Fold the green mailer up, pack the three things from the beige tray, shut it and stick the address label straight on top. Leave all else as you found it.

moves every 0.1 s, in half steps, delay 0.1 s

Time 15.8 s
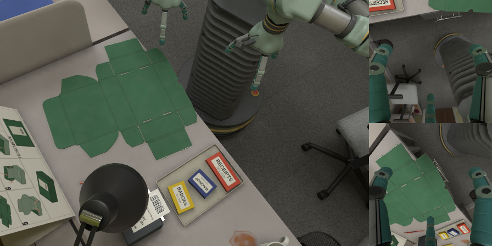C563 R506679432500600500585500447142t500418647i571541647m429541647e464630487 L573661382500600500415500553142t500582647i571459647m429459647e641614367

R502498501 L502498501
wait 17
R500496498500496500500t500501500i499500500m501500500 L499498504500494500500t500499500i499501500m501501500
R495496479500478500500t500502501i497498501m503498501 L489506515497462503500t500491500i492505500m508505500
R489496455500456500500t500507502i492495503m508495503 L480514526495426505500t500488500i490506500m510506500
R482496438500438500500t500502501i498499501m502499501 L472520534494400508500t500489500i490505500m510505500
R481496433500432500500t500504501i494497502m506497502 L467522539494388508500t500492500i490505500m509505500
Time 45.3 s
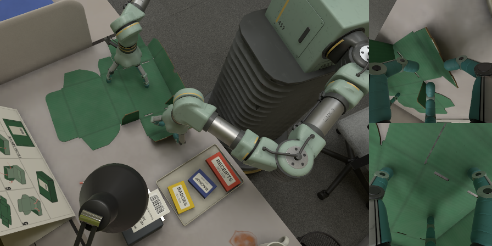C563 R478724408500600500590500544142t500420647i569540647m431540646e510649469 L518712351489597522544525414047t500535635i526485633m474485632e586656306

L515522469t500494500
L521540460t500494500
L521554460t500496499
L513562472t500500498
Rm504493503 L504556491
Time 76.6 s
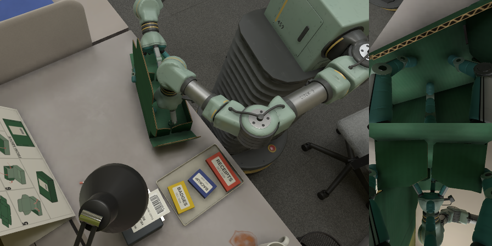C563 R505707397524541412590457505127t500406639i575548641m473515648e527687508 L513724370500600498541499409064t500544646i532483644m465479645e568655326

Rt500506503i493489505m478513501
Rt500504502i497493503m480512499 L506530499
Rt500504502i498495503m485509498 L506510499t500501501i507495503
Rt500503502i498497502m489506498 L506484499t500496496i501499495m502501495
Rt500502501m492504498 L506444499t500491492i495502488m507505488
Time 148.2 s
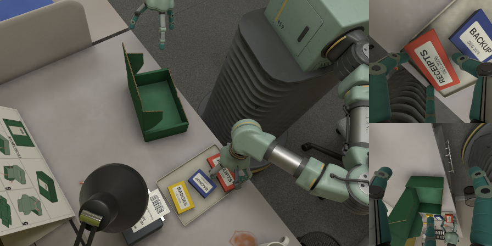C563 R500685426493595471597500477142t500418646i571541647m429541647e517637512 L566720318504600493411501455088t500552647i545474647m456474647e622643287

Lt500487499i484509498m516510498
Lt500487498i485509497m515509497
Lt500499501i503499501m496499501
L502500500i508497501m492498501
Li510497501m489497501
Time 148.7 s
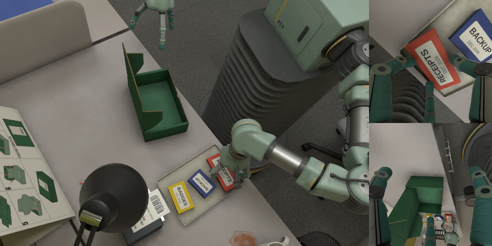C563 R500685426493595471597500477142t500418646i571541647m429541647e517637512 L566720318504600493411501455067t500546646i533479645m467479646e622643287

Li508498501m492499501
Lm495500500
Lt500499499i500501500m498500500
L500504502t500498499i498500500m500501500
L500508502t500494499i493504499m507503499
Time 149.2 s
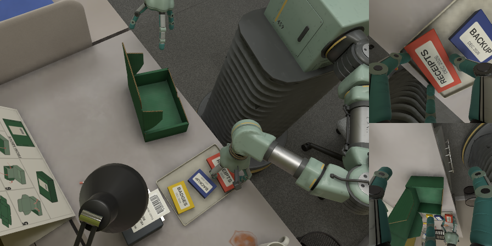C563 R500685426493595471597500477142t500418646i571541647m429541647e517637512 L566720318504600494411501455081t500547647i543476647m458476647e622644287

L500510502t500493499i492504499m509504499
L502512500t500494500i493504499m509505500
Lt500494499i494504499m508505500
hold
Lm506505500
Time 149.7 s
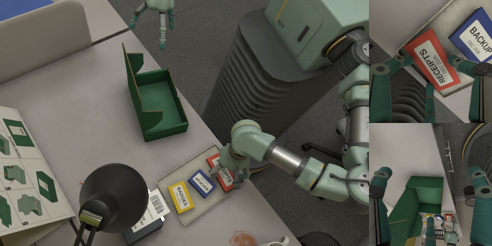C563 R500685426493595471597500477142t500418646i571541647m429541647e517637512 L565721318504600494411501454070t500543646i536477646m463477645e622644287

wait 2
L503504497e490496502
L503496497
L503478497505500503500
L504464499512500507500
L504464499t500493499i495505499m506506499
Lt500493500i493504499m507505499
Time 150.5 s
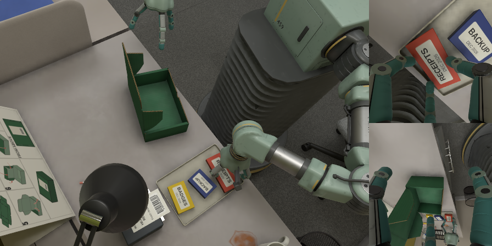C563 R500686426493595471597500477142t500418646i571541647m429541647e517637512 L565718318502600497411501454061t500539645i533480646m468480646e624643286

L502490501503502503500t500500501i501500501m498499501
hold
Lt500504501
hold
L502498500500494500500t500506500i505497500m495497500
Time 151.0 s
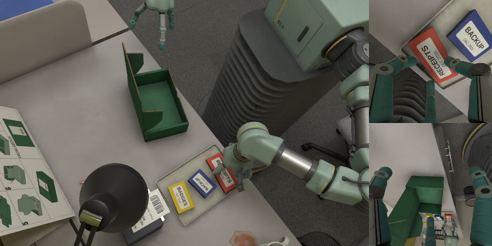C563 R500685426493595471597500477142t500418646i571541647m429541647e517637512 L566716318500600500411500455058t500537646i532481646m468481646e627642286

L501496496500468500500t500512500i510494500m490494500
L502496491500438500500
L501496489500418500500
L503496487500410500500
L503496487500408500500
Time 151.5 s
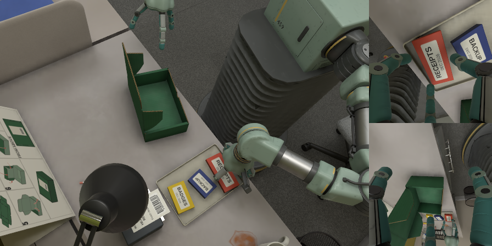C563 R500685426493595471597500477142t500418646i571541647m429541647e517637512 L566716317500600500426500433081t500549646i542476646m458476646e628643285

L503494487500408500500
L501494487500408500500
L501496487500408500500
L500496485500408500500
L503496487500408500500e504504499
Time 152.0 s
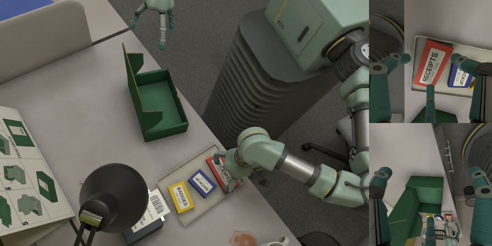C563 R500685426493595471597500477142t500418646i571541647m429541647e517637512 L566715314500600500484500401082t500549646i542476646m458475646e630646285

L503496487500408500500e504502499
L501498487500416500500e502504500
L502508491500442500500e499516502
L501520496t500499500i499501500m501501500e494518501
L502530500500490500500t500495500i494504500m506504500
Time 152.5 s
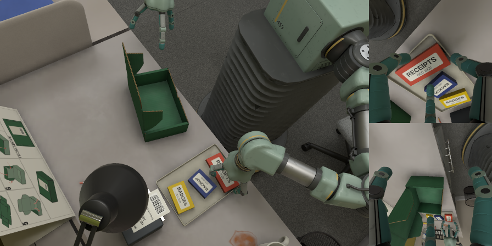C563 R500685426493595471597500477142t500418646i571541647m429541647e517637512 L566715311500600500543500410082t500549646i542476646m458475646e631648285

L501532504t500496500i497502500m503502500
L498518507t500496500i495502500m505503500
L495508512500500500500t500492499i491505499m509505499
L493502514t500498500i497502500m503502500
L492500517t500495499i494504499m506503499
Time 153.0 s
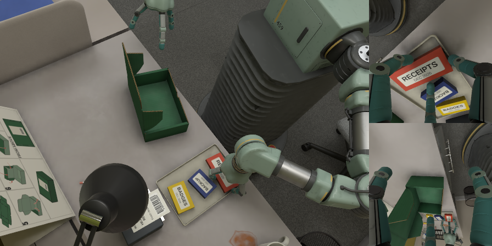C563 R500685426493595471597500477142t500418646i571541647m429541647e517637512 L565721312500600500547500412069t500543646i536479646m464479646e630651285

L493500514t500500501i502499501m498498501
L495500512i502498501m497498501
L498504507i503498501
L499508504t500497500i496502500m504502500
L500508502t500493499i490506498m510506498
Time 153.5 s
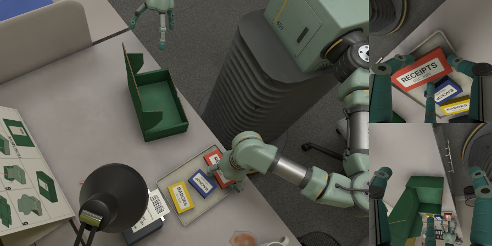C563 R500685426493595471597500477142t500418646i571541647m429541647e517637512 L564721314500600500547500412069t500543647i537479647m463479647e628651286

L500508502t500492498i489506497m511506497
Lt500491498i488506497m512506497
Lt500490498i487506497m513506497
Lt500489498i486507497m514507497
Li485507496m515508496
Lt500488497i484508496m516508496
Lt500487497i483509495m517509495
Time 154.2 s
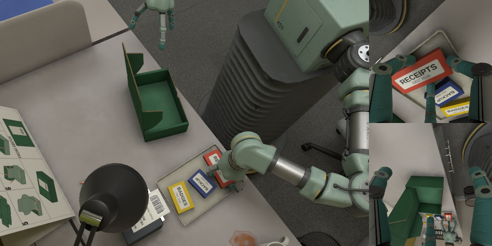C563 R500685426493595471597500477142t500418646i571541647m429541647e517637512 L564722314500600500548500412063t500540646i535481646m466481646e627652286

Lt500486497i482509495m518509495
hold
L502498500
L502492500
L502474501
L502452501
L502446501
L502462501
hold
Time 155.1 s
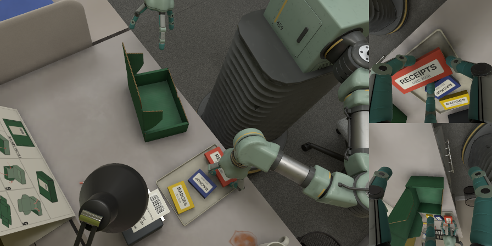C563 R500685426493595471597500477142t500418646i571541647m429541647e517637512 L564716314500600500547500412063t500540646i534481646m466481646e628649286

hold
hold
hold
L500490502
L500454502
L498416507
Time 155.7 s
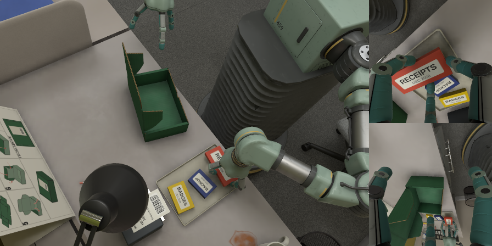C563 R500685426493595471597500477142t500418646i571541647m429541647e517637512 L564715314500600500547500412063t500540646i534481646m466481646e628648286

L479406530500502500500
L459422558
L439454584500506500500
L428476597500506500500
L423492602500506500500
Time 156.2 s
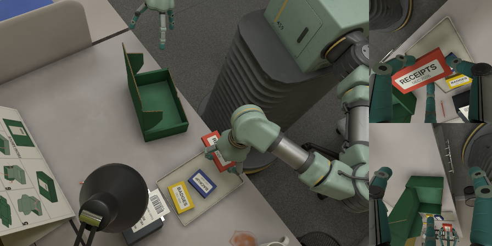C563 R500685426493595471597500477142t500418646i571541647m429541647e517637512 L556700323500600500546500411063t500540646i534481646m466481646e620642287

L421496605500506500500
L421498605500506500500
L422496607500508500500
L424498606500508502500e393498573
L423496604500508502500
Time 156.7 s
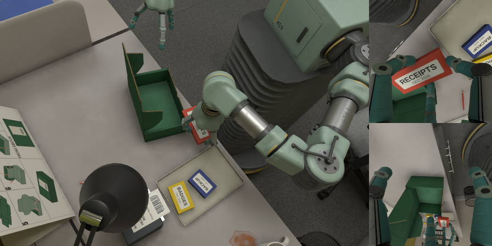C563 R500685426493595471597500477142t500418646i571541647m429541647e517637512 L539700345501600500541500409063t500540646i534481646m466481646e595642298

L423498604500506502500
L421498603500506500500
L414498592500508500500
L410500575500508502500
L425520546
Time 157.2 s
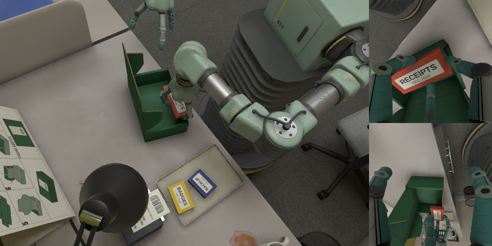C563 R500686426493595471597500477142t500418646i571541647m429541647e517637512 L522700366501600500536499407063t500540646i534481646m466481646e575641316

L449546519
L469566502500502502500
L478572493
L478572493
L478572493
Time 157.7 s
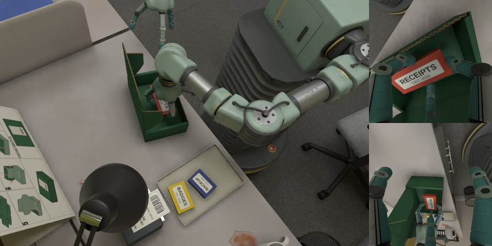C563 R500685426493595471597500477142t500418646i571541647m429541647e517637512 L511711369500600500534500406063t500540646i534481646m466481646e567647326

L480564495500502500500
L484552496t500490498i486507497m514507497
L491532498t500497499i495502499m505503499
Lt500501500i501500500m499500500
Lt500502500i502499500m498499500
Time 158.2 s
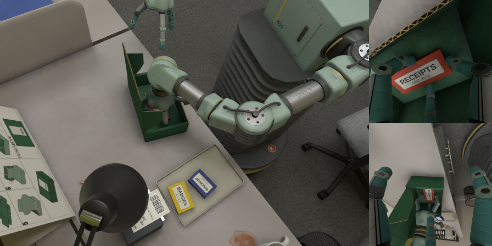C563 R500685426493595471597500477142t500418646i571541647m429541647e517637512 L507723368501600500534500406064t500540646i535480646m465481646e566655330

Lt500503500i502499500m497498500
L502500500t500503500i502498500
hold
Li501499500m499499500
Lm499499500
Lm499499500
hold
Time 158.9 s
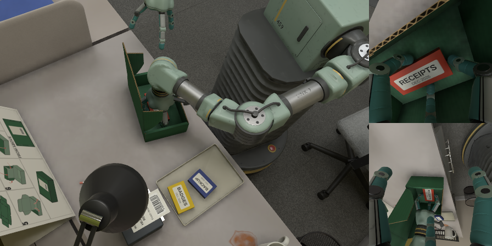C563 R500685426493595471597500477142t500418646i571541647m429541647e517637512 L507723368500600500534500406072t500544646i538478646m462478646e566655330

hold
hold
hold
L503496497
hold
Li501499500
L501498498
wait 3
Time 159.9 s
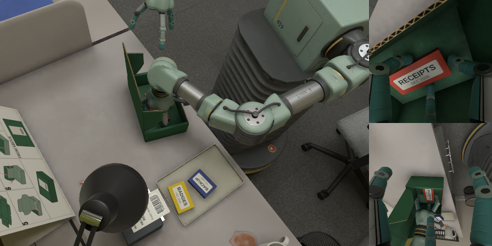C563 R500685426493595471597500477142t500418646i571541647m429541647e517637512 L507723368500600500534500406073t500544646i539478646m462478646e566655330

L504486499
L504468499t500505500i503498500m496497500
L502434500
L504404501
L517390504500498500500
L539398507500494500500
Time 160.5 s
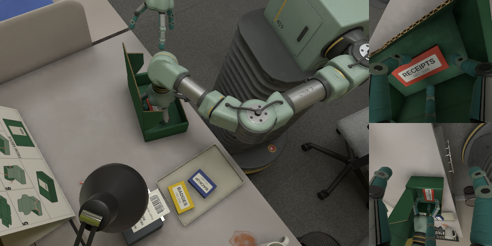C563 R500685426493595471597500477142t500418646i571541647m429541647e517637512 L507715368500600500534500406080t500549646i541476646m458476646e566650329

L569430495500488500500
L593462476500484500500
L603488449500482500500
L597498426502480500500
L579504405502480500500
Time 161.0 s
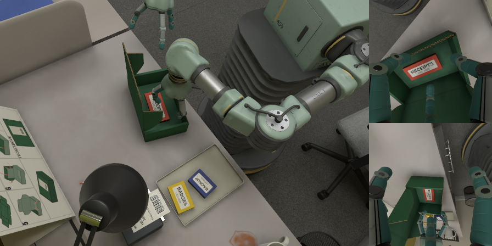C563 R500685427493595471597500477142t500418646i571541647m429541647e517637512 L520701366500600500541500409081t500549646i542476646m458476646e573642318

L562506393502480500500
L551508386500480498500
L546508383500480498500
L546508381500480498500
L546508381500482500500
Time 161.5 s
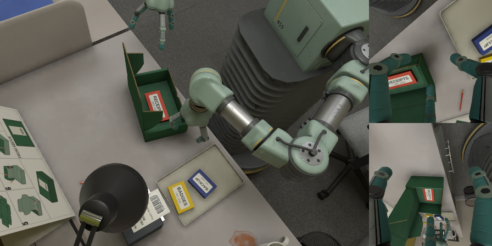C563 R500685426493595471597500477142t500418646i571541647m429541647e517637512 L534703344500600500554500416081t500549646i542476646m458476646e590644301

L546508381500482500500
L544508381500482500500
L544508381498480500500
L543512386498480500500
L537530404498484500500
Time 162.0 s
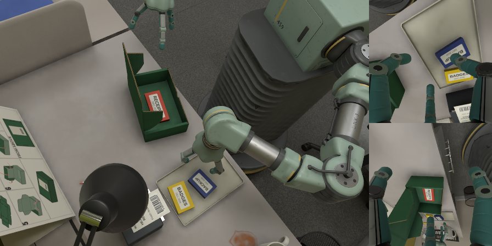C563 R500685426493595471597500477142t500418646i571541647m429541647e517637512 L543705319500600501565501424081t500549646i542476646m458476646e608645291

L531548426500488500500
L518542458
L510524481
hold
hold
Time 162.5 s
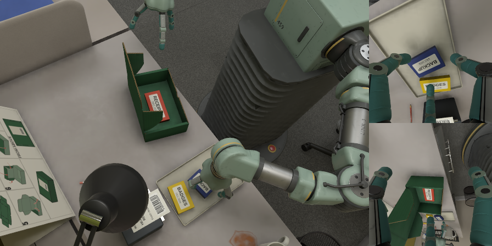C563 R500685426493595471597500477142t500418646i571541647m429541647e517637512 L548712305500600501571501429081t500549646i542476646m458476646e617648288

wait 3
L500498502
hold
hold
L500498502
hold
hold
L502518501
L504536499t500499500i499500500
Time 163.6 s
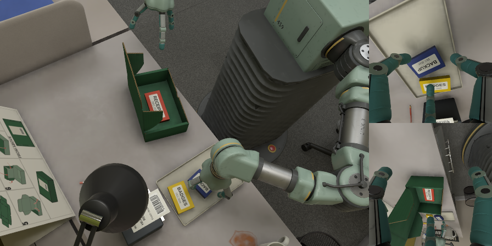C563 R500685426493595471597500477142t500418646i571541647m429541647e517637512 L548713305500600500571500430081t500549646i542476646m458476646e617648288

L504546499t500496500i495503500m505503500
L502540500i497502500m503502500
L499524504t500497500i496502500m504503500
L496510507t500492500i491505499m509505499
L492502508t500498500i498501500m502501500
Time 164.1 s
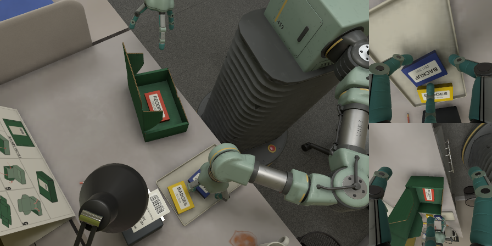C563 R500685426493595471597500477142t500418646i571541647m429541647e517637512 L548720305500600500571500429074t500545646i538478646m461478646e617652289

L490498509t500494499i493504499m508504499
L492498508t500500501i501499500m499499500
L494498508t500500501i502499501m499499501
L497502505i502498501
L499506504t500499500i500499501
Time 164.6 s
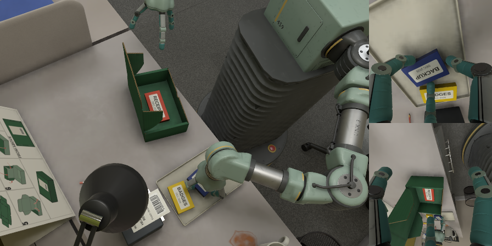C563 R500685426493595471597500477142t500418646i571541647m429541647e517637512 L546721306500600500571500430065t500541647i535480646m465480646e615653289

L500508502t500495499i494503499m506503499
L502508501t500497500i497502500m503502500
Lt500495499i494503499m506503499
Lt500494499i492504498m508504498
Lt500495499
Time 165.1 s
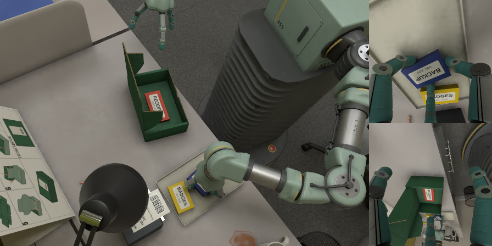C563 R500685426493595471597500477142t500418646i571541647m429541647e517637512 L546723306500600500571500430062t500538647i534481647m465481647e614654290

Lt500492498i488506497m512506497
Lt500489497i484508495m517509495
L502496500t500488497i483508495
L502490500t500489497m517509495
L500474502
L500450502
L500446502
L502460501
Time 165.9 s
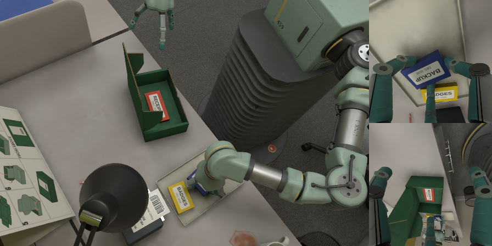C563 R500685426493595471597500477142t500418646i571541647m429541647e517637512 L546720306500600500571500430059t500536646i533481646m466481646e615652289

L502480501
hold
Lm518508495
hold
L500490502
L500454502
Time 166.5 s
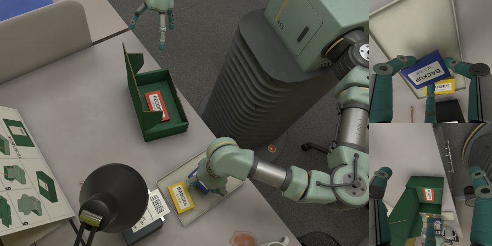C563 R500685426493595471597500477142t500418646i571541647m429541647e517637512 L546715306500600500571500430059t500536646i533481646m467481646e615650289

L498418509
L490406535500504500500
L480424569500510498500
L470454601500516498500
L464478617500518498500
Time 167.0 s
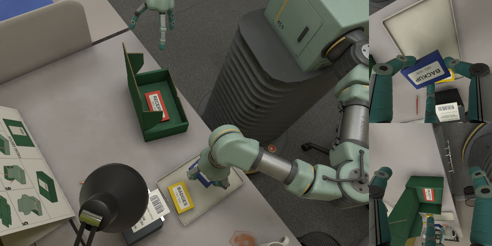C563 R500685426493595471597500477142t500418646i571541647m429541647e517637512 L544701313500600500569500427059t500536646i533481646m467481646e609643291

L459490624500520500500
L460496628500520500500
L460498628500520500500
L462498627500520500500
L462498625500520502500
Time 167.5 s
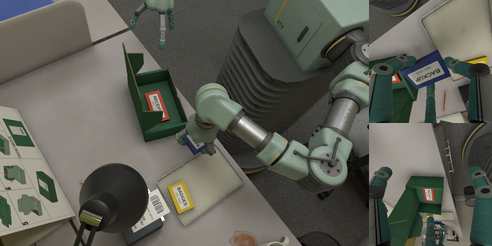C563 R500685426493595471597500477142t500418646i571541647m429541647e517637512 L536700336501600500559499419059t500536646i533481646m467481646e595643298

L459498624500520502500i483507495m518507495
L450498618500522502500
L438496611502522500500
L416496592502522500500
L405502572500520500500
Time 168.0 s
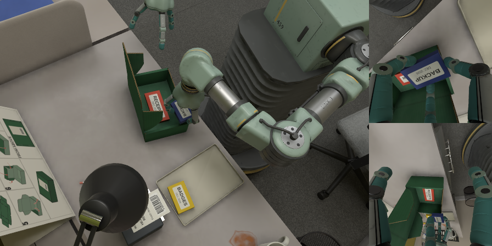C563 R500685426493595471597500477142t500418646i571541647m429541647e517637512 L526700361500600500546499411059t500535646i533481646m467481646e577643313

L417526548500516502500
L442554531500510502500
L461574518500508502500
L468580512
L474574511500504502500i482506495
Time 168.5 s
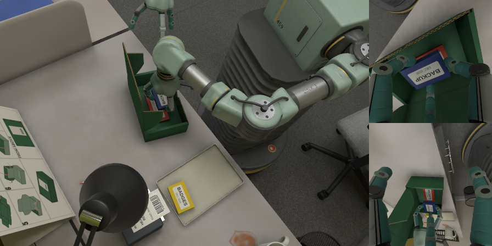C563 R500685427493595471597500477142t500418646i571541647m429541647e517637512 L510707372501600500536500407059t500535646i533481646m467481646e565646329

L478562512500504502500t500492498i486505497m514505497
L487538507t500497499i495502499m505502499
Lt500501500i501500500m499500500
Lt500502500i502499500m498499500
Lt500504500i503499500m498499500
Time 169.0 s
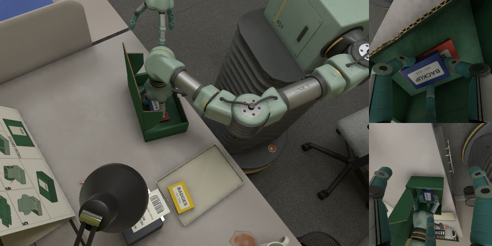C563 R500685426493595471597500477142t500418646i571541647m429541647e517637512 L505719374500600500533500406061t500536646i534480646m465480646e563653334

Lt500504500i503498500m497498500
Lt500505500i503498500m497498500
Lt500504500i501499500m499499500
hold
hold
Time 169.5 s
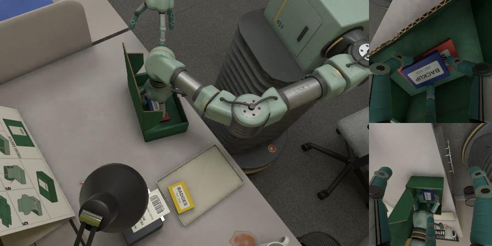C563 R500685426493595471597500477142t500418646i571541647m429541647e517637512 L505719374500600500534500406070t500543646i538478646m462478646e563654334

hold
hold
hold
L503498497
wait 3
L504486499
L504470499t500503500i502499500m498499500
L504434499
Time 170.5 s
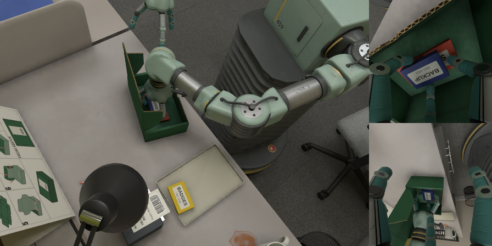C563 R500685426493595471597500477142t500418646i571541647m429541647e517637512 L505718374500600500534500406071t500543646i538478646m462478646e563653334

L509406496
L533404485i501499500
L565424471500498500500
L592456456
L605478442500496498500
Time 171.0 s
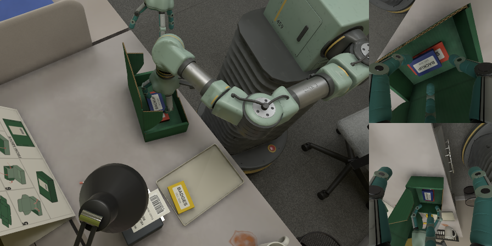C563 R500685427493595471597500477142t500418646i571541647m429541647e517637512 L511703371500600500534500406075t500546646i539477646m461477646e566644328

L601492427
L589498411500496498500
L564502397
L545506385500496500500
L528508377
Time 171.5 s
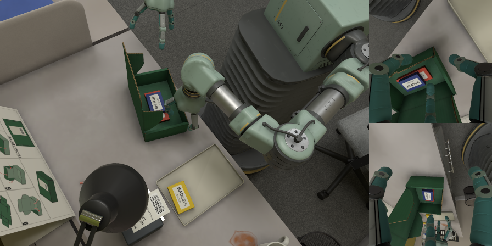C563 R500685426493595471597500477142t500418646i571541647m429541647e517637512 L529702354500600500536500407075t500546646i539477646m461477646e581643310

L519510373500496500500
L515510372
L513510373500496500500
L513510373
L513510375500496500500
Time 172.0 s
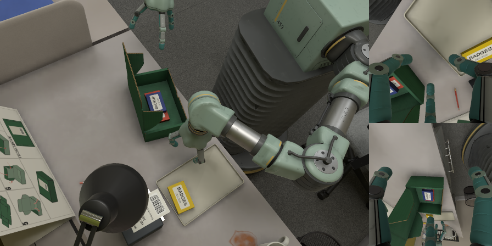C563 R500685426493595471597500477142t500418646i571541647m429541647e517637512 L533704328500600500539500408075t500546646i539477646m461477646e595643298

L515510374
L513512375500496500500
L514520379
L513532389498496500500
L509552423
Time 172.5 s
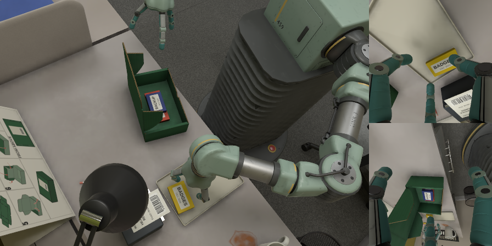C563 R500685426493595471597500477142t500418646i571541647m429541647e517637512 L535708302500600501541501409075t500546646i539477646m461477646e605643293

L506562459
L503558487
L501540498
L500524502
L503512503
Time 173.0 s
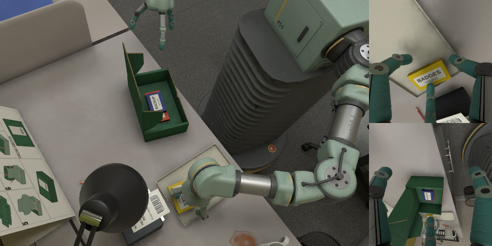C563 R500685426493595471597500477142t500418646i571541647m429541647e517637512 L536719294500600500542500409075t500546646i539477646m461477646e606649292

L508506506
L513500509
L518500514
L523500517m501499500
L522500515
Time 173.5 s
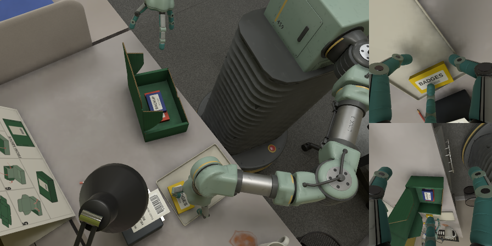C563 R500685426493595471597500477142t500418646i571541647m429541647e517637512 L538720295500600500542500409076t500546646i539477646m459478646e608650292

L520498513t500503501i503498501m498497501
L513488509
L503478505i503499500
L477468498t500501500
L452464492
